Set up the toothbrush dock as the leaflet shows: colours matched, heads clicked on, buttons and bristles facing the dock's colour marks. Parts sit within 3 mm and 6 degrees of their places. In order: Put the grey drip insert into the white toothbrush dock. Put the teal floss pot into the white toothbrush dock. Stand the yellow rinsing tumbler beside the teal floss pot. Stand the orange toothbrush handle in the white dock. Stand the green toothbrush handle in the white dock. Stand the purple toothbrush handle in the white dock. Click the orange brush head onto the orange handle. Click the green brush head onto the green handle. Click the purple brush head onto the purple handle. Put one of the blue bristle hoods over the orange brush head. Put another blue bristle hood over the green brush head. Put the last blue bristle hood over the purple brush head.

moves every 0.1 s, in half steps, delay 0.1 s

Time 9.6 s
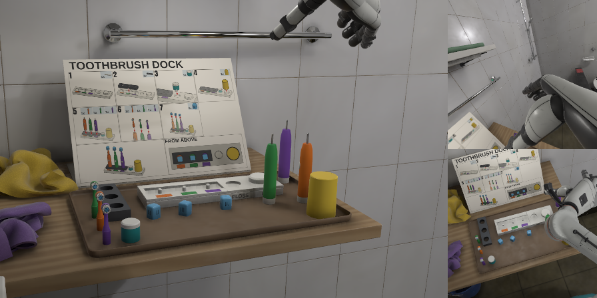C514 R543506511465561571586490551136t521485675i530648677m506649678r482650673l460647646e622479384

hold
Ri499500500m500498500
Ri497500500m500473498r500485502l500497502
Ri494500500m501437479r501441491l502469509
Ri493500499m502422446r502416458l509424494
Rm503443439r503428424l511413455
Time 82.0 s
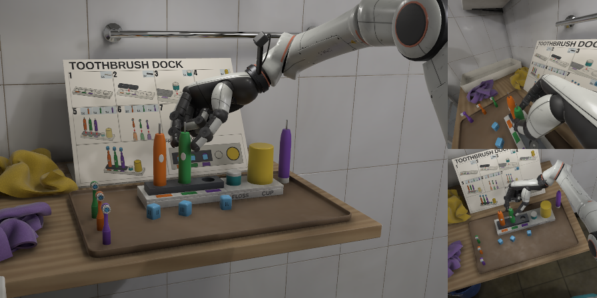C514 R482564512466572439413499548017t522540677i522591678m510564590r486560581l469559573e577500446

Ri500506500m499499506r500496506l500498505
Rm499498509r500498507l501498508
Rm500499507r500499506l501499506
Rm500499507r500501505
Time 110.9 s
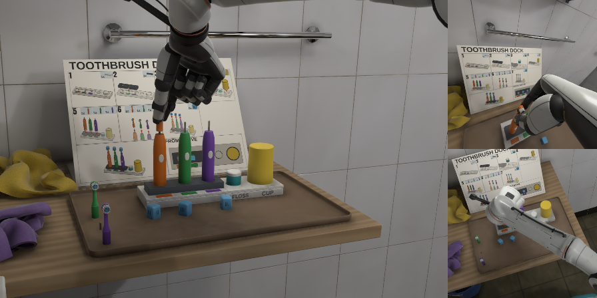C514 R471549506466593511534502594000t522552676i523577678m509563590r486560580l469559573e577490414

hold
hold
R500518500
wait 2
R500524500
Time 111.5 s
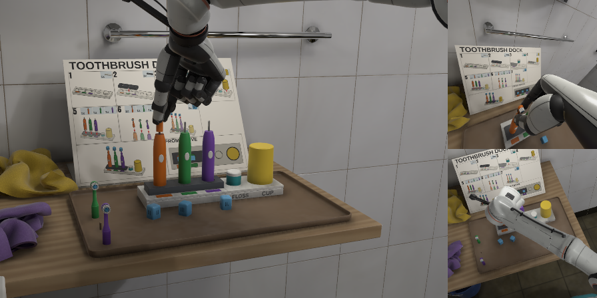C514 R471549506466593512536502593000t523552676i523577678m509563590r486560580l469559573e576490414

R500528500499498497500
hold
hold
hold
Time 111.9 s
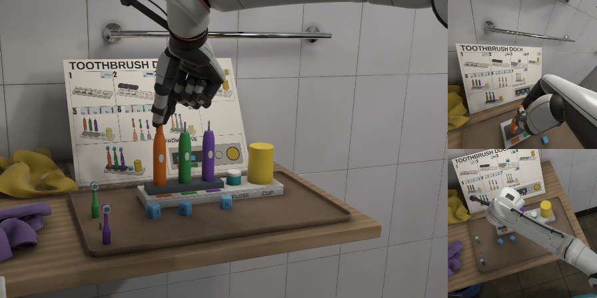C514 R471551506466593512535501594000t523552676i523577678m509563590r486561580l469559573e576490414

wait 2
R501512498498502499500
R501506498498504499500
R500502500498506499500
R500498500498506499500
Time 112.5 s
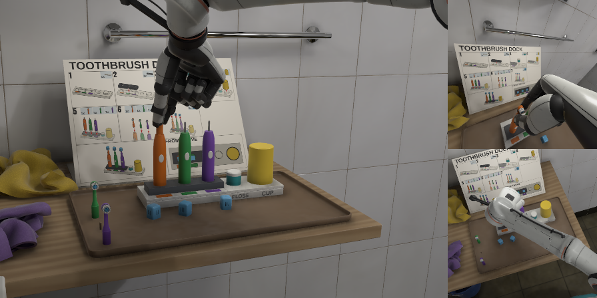C514 R471550505466593512537501593000t522552676i523577678m509563590r486561580l469559573e576490414

R501498498
R501498498500502500500
hold
hold
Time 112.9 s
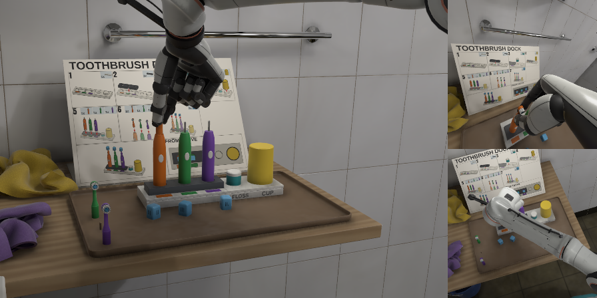C514 R471550505467594512539502592000t522552676i523577678m509563590r486560580l469559573e575490415

hold
hold
hold
R503500502
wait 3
Rt501507498i501493498
Rt501500500i500499500
Rt500499500i500501500
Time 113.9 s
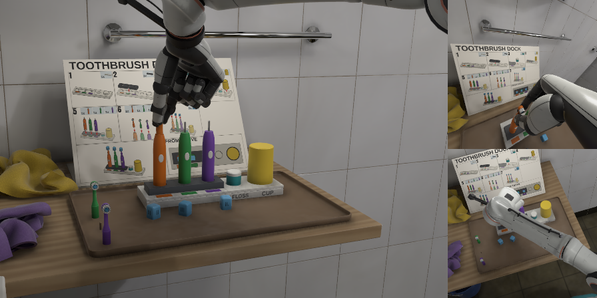C514 R471550506467594512539502592000t522552676i523577678m509563590r486561580l469559573e575490415

Rt500498500i500501500
Rt500498500i500502500
Rt500498500i500503500
Rt500491500i499512499m500500503r500500504l501498503
Rt500487500i498518499m500498510r500498505l501497505
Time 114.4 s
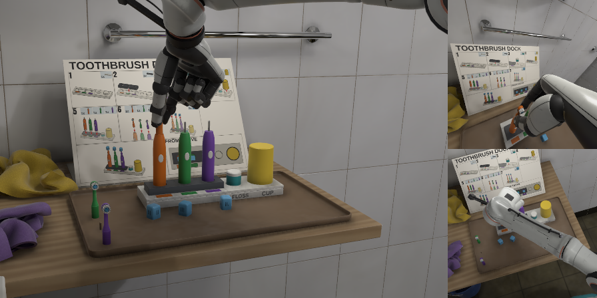C514 R471550506467594512539502592002t522549677i523579678m509563590r486561580l469559573e575490415

Rt499488500m500500508r500497510l501497508
Rt500494500m500500504
Rt500498500m500500503r500500505l500500504
Rm500500503r500500503l501500502
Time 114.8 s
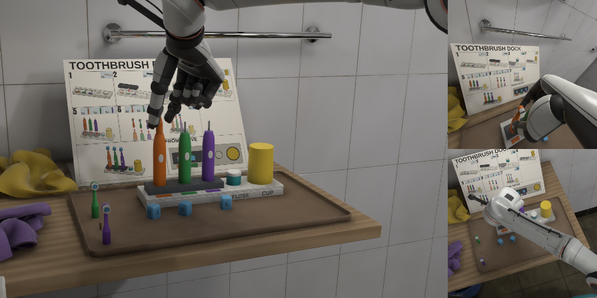C514 R471550506467594512539502592023t521536677i521597678m509563598r486557589l469556580e575491415

Rr500500503l501500502
Rm500500503l501500502
R506484499m500500503r500499502l500500502
R509462497500498500500m500500503
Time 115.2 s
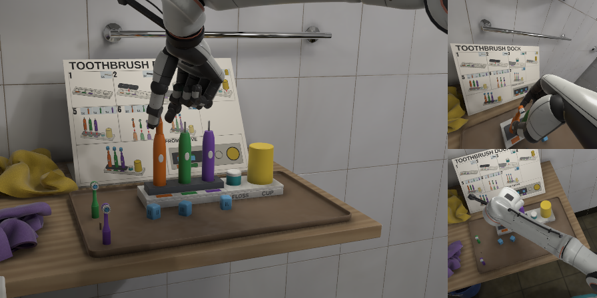C514 R471550506467594512539502592024t521535677i521598678m509562601r486558592l470556583e575490415

R512442489502492504500m499500503r500500501
R512432479505482511500
R511436466508474517500
R506452456507472519500m500500501
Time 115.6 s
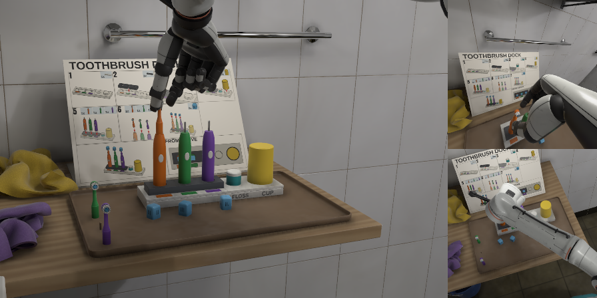C514 R472540503463592512533501594023t521535677i521598678m509562605r486557594l469556584e580489412

R496472449504470519500
R489488447504470519500
R486508450503472521500
R480528458501472520500
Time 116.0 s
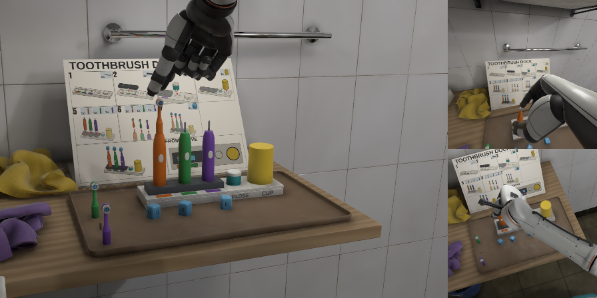C514 R471532493448586505511501599023t521535677i521598678m509561605r486557594l469556584e595487404

R472552469499472519500
R466572482499476516500
R463586490499484512500
R461594493
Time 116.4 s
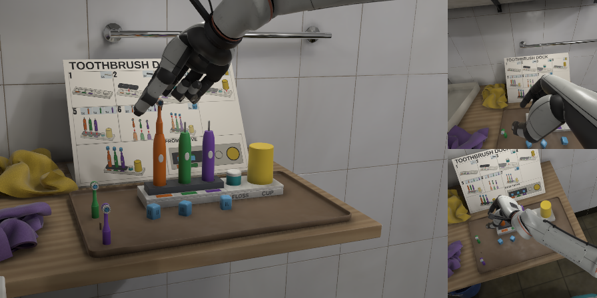C514 R463545484437577493489500599023t521535677i521598678m509561605r486557594l469556584e598487402

R460594495
R460590495
R465582496
R471570497
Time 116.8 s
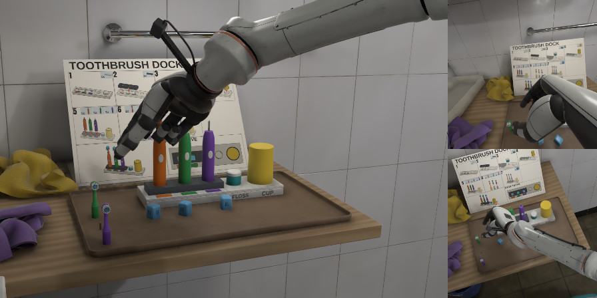C514 R454564483436577492487500599023t521535677i521598678m509561605r486557594l469556584e588487407

R478556497
R485540497
R491522499
hold
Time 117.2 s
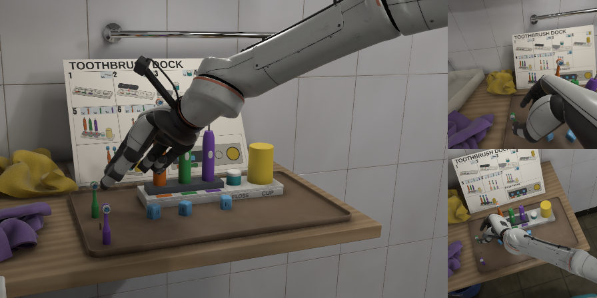C514 R449575482436577492488500599023t521535677i521598678m509561605r486557594l469556584e583488410

R500500500499500502500
R503498499
hold
hold
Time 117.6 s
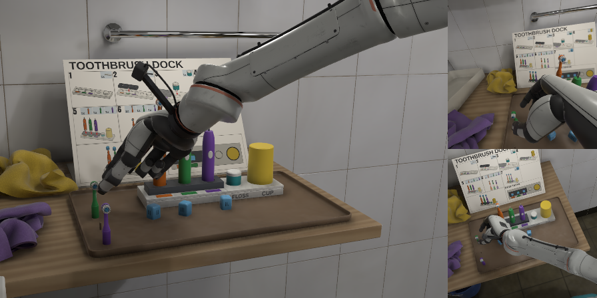C514 R449576482436576491488501599023t521535677i521598678m509561605r486557594l469556584e582488410

hold
R494514498
R488530497
R485538497
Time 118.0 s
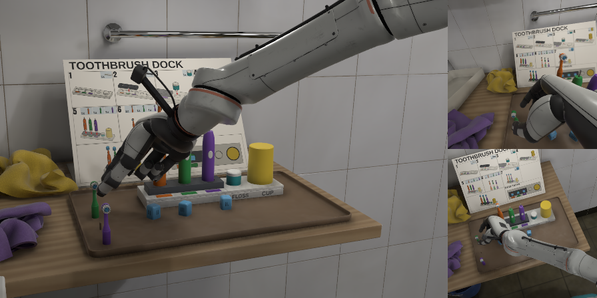C514 R448578482436576491488501599023t521535677i521598678m509561605r486557594l469556584e582489411

R487534498
R489526498
R494516498
R497508501
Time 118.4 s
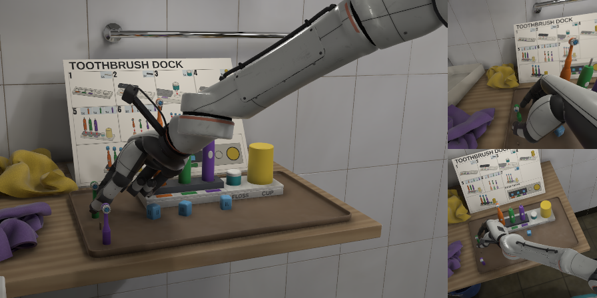C514 R445586481436576491488501599023t521535677i521598678m509561605r486557594l469556584e576490413

hold
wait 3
Rt500503500
Rt500505500i500497500
hold
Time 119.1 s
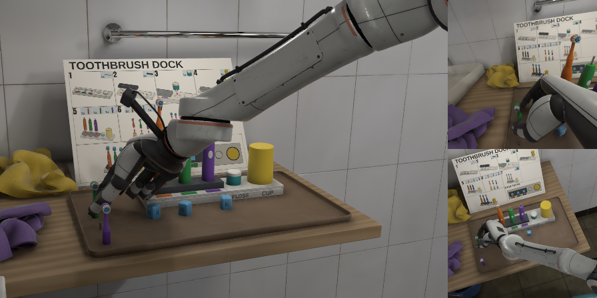C514 R444586482436576491488501599023t521536677i521598678m509561605r486557594l469556584e575490414

Rt500504500i500497500
Rt500504500i500496500
Rt500504500
Rt500504500i500496500
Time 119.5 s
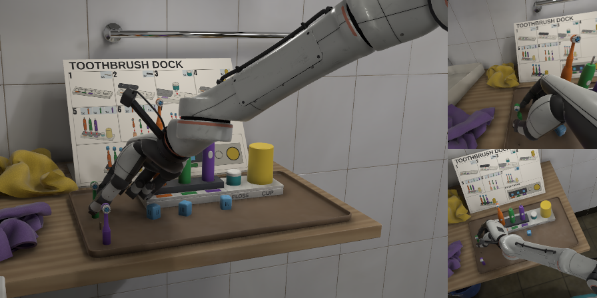C514 R444586482436576491488501599016t522542677i522595678m509561605r486557594l469556584e575490414

Rt500503500i500496500
Rt500504500i500496500
Ri500496500
Rt499504500i500496500
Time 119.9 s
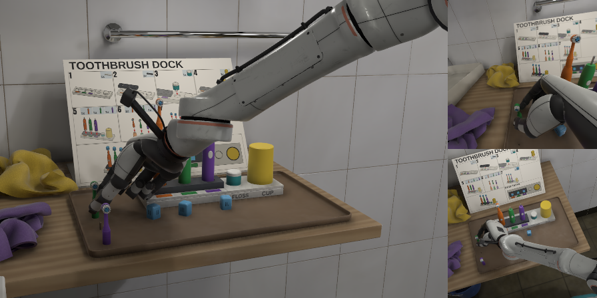C514 R444586482436576491488501599008t522547677i522590678m509562605r486557594l469556584e575490414

Rt499504500i500496500
Ri500496500
Rt500504500i500495500
Rt500504500i500495500
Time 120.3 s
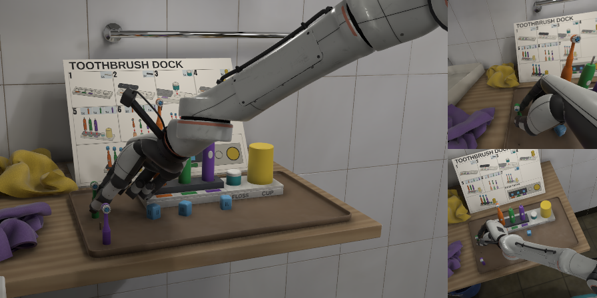C514 R444586482436576491488501599001t521551677i522586678m509562606r486557594l469556584e575490414

Rt500504500i500495500
Rt500499500i501495500
Rt500502499i500498499m500500499
Rt501506498i501495498m500500496r500500496l501500497
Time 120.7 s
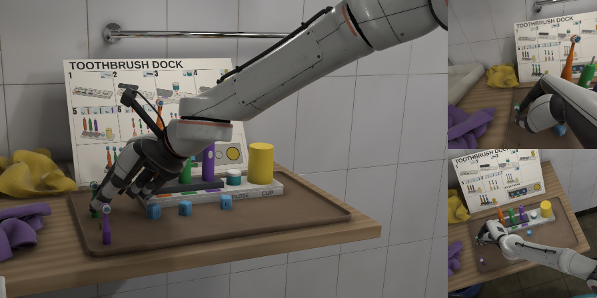C514 R444586482436576491488501599000t521552677i523581679m509562606r486557594l469556584e575490414

Rt501508498m500499495l501501496
Rm500500495r500500496
Rm500500495r500500496l501501496
Rm500500495r500500496
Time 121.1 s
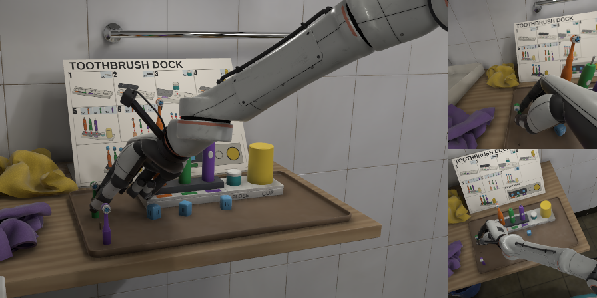C514 R444586481436576491488501599000t521554677i523581678m509562600r486557590l470557580e575490414

Rm500500496r500500496l500501497
Rm500500496r499501496l500501497
R503494499
R504474501m500501497r499502498
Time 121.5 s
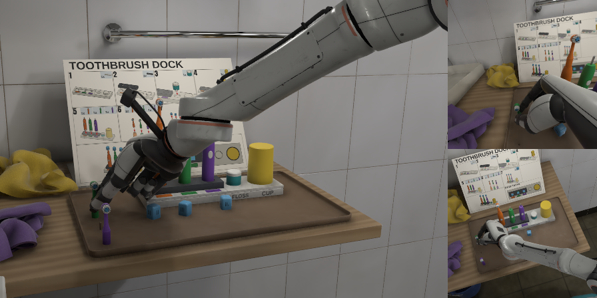C514 R444586481436576491488501599000t521554677i523581678m509562596r486557585l470558577e575490414

R509452501
R534438499
R563440499500498500500
R584442501500496500500
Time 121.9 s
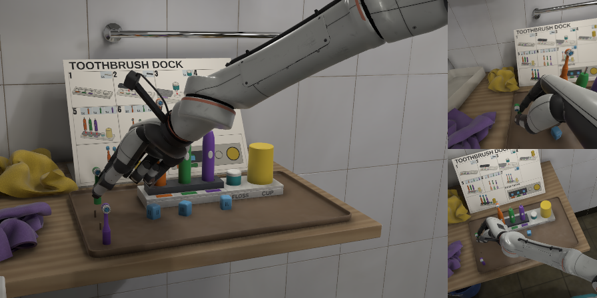C514 R449576482436576492488501599000t521554677i523581678m509563593r486559584l469558576e585488409

R590452498
R593458497500496500500
R593458502498494499500
R583456512
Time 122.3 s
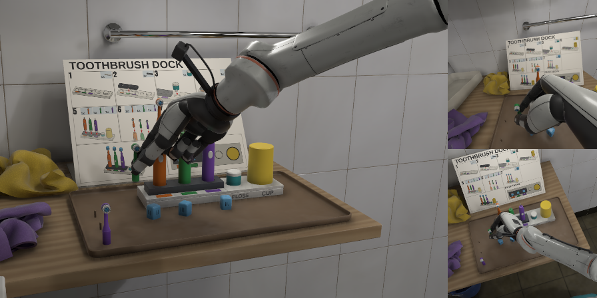C514 R466566482435576490486500599000t521554677i523581678m509563593r486559584l469558576e598487401

R574454523499496497500
R556450542499496497500
R537444563500494500500
R521444577
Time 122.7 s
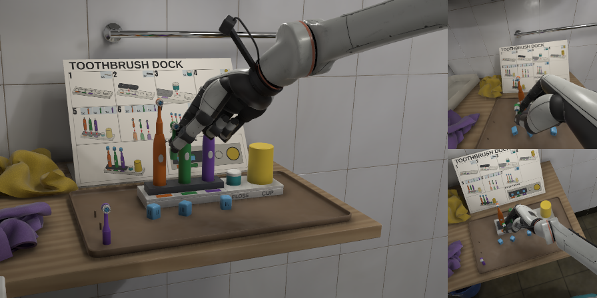C514 R482556487436576488483501599000t521554677i523581678m509563593r486559584l469558576e606488393

R509448580501496498500
R502458573
R501468563500500500500
R502482544
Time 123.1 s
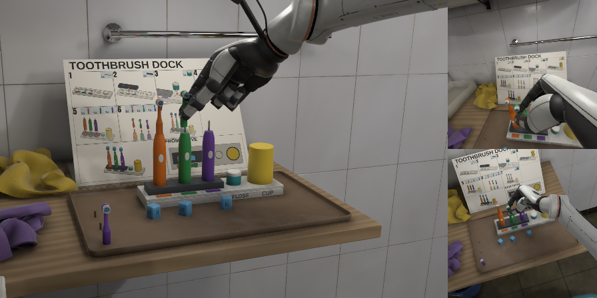C514 R484545504437576486479501598000t521554676i523581678m509563593r486559584l469558576e599487400

R501500527
R501506513
hold
hold
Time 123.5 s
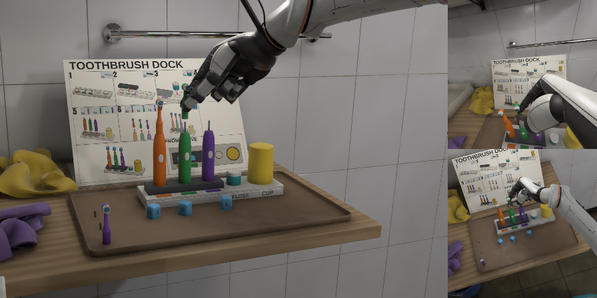C514 R484544511436576485480502598000t521554676i523581678m509563593r486559584l469558576e595487404

hold
hold
hold
R502500501
R503504499498506499500
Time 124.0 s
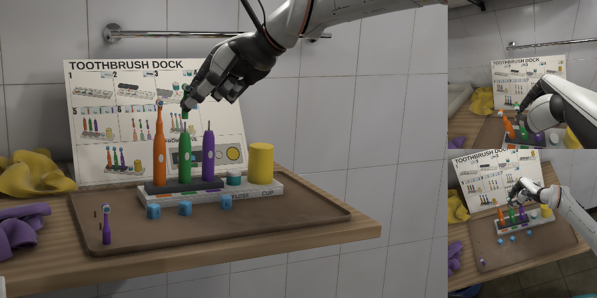C514 R484544511436576486480501598000t521554676i523581678m509563593r486559584l469558576e595487404

R503506499497514501500
R501506498497514501500
R501504498
R501502498
